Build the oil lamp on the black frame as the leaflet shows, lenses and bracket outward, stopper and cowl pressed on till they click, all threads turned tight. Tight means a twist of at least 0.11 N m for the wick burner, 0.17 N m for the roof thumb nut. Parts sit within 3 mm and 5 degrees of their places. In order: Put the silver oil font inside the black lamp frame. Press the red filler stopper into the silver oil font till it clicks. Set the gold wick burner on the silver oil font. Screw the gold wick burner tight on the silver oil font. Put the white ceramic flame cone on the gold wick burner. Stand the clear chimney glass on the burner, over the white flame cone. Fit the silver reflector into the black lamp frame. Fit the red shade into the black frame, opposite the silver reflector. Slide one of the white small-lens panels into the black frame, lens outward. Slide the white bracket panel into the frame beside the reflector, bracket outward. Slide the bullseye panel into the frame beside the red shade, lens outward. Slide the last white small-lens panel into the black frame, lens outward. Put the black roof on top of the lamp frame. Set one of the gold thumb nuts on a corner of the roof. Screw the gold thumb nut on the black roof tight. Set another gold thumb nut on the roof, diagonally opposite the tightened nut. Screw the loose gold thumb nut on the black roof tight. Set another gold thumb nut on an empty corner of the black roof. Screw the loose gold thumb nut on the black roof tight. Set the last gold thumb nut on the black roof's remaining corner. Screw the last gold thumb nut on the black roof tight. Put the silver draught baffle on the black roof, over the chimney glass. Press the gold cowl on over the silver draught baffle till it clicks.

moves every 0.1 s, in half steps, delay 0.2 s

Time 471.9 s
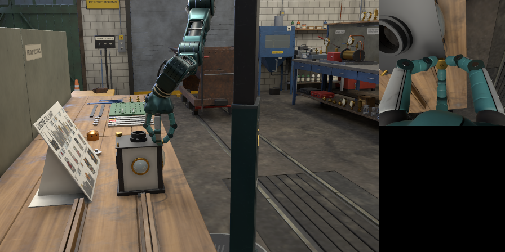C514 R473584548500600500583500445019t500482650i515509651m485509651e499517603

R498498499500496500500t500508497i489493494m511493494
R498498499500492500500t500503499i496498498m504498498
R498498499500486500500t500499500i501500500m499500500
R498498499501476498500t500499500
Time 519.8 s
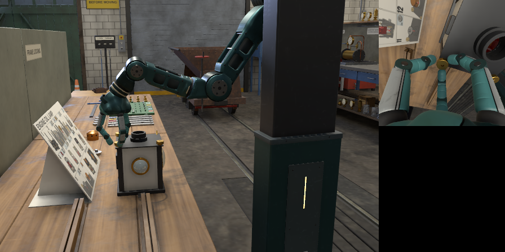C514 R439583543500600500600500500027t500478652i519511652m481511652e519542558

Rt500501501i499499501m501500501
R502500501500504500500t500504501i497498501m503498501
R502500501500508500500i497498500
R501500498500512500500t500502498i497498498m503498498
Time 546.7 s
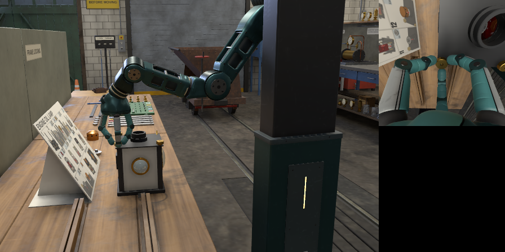C514 R440583543500600500600500496024t500479650i518510651m482510652e519541558

R500500500500496500500t500501500
hold
hold
R502502501500506500500t500498502i500500501m501499500
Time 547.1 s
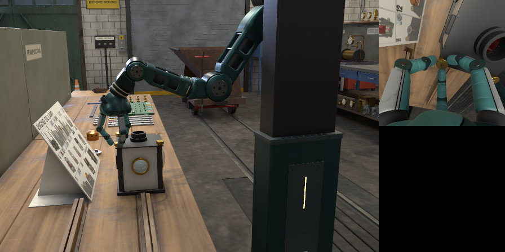C514 R439583543500600500600500501024t500480650i518510651m482510652e519542558

R502502501500510500500t500500502i498499501m502499500
R502500501500514500500t500502502m499500501
R500500500500522500500t500500499i499499499m502499499
R500500500501558498500t500504497i494496496m508495496
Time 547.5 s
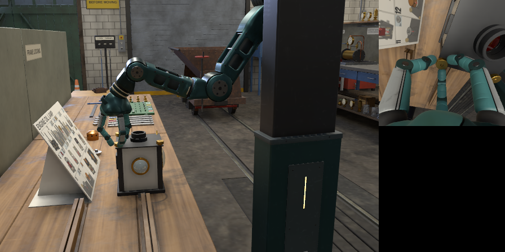C514 R440584543500600500600500492023t500480653i517510652m482510653e519542558

R501500498501598498500t500506497i491495495m511494495
R498500499500614500500t500505498i494496497m508495496
R498500499500618500500t500506498i493496497m509495496
R498498499503618499500t500508497i491495496m511494495
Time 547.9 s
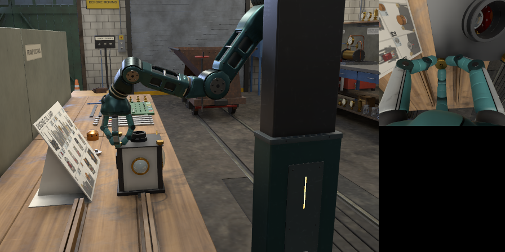C514 R440584543501600499578499437020t500481651i515509651m484509651e515538553

R498498499503616499500t500509496i489494494m513492493
R497498501501616498500t500510495i487492493m514491492
R499498502501610498500t500512494i486491492m516491491
R499498502501570498500
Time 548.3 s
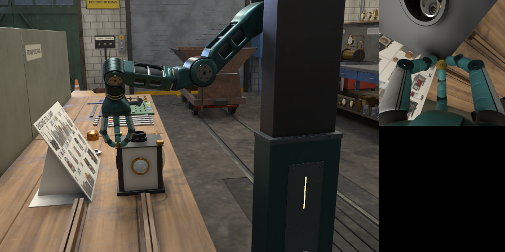C514 R440584543500600500490500401019t500482651i515509651m485509651e502524547

hold
R501496503i486491492
hold
hold
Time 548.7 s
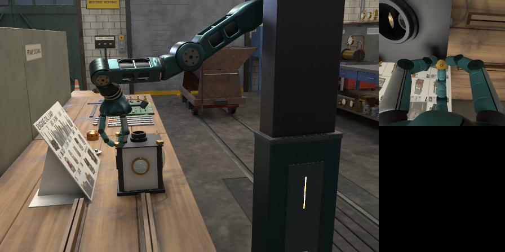C514 R440584543500600501470501405019t500482651i515509651m485509651e496517547

R501498503500496500500t500508496i489493494m512493493
R501498503499492502500t500503499i496498498m504497498
R501498503497486501500t500499500i501500500m499500500
R501498503498476499500t500499500
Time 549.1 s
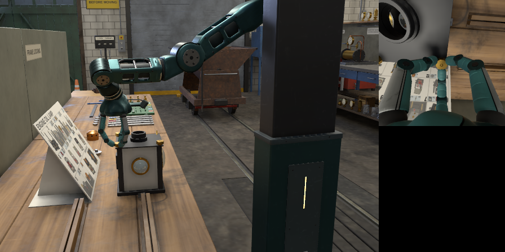C514 R440584543500600501473501404020t500481651i515509651m484509652e497518547

R500500500498440499500t500498500i501501500m499501500
R500502500498402499500
R502500501500386500500
R503500499499382502500t500501500
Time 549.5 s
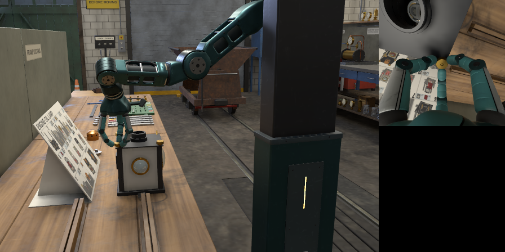C514 R439584543501600499516499401024t500479651i518510651m483510652e504527548

R502500501499382502500
R501500503500384500500
R501500503500382500500
R500502500499392502500
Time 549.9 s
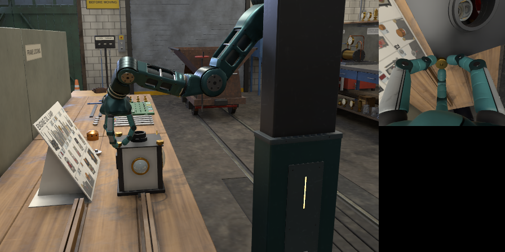C514 R440584543501600500592499460024t500480651i517510651m482510652e516539554

R500500500499432502500
hold
hold
hold
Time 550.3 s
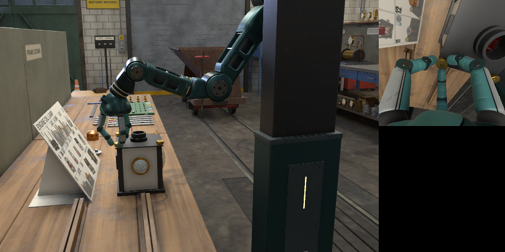C514 R440583543500600500600500501024t500480651i517510651m482510652e519542558

R500502500498504499500t500500501i501500501
R500502500498508499500t500503499i495497498m506497497
R500500500500514500500t500507497i491495496m510494495
R500500500502524501500t500505498i493496497m508495497
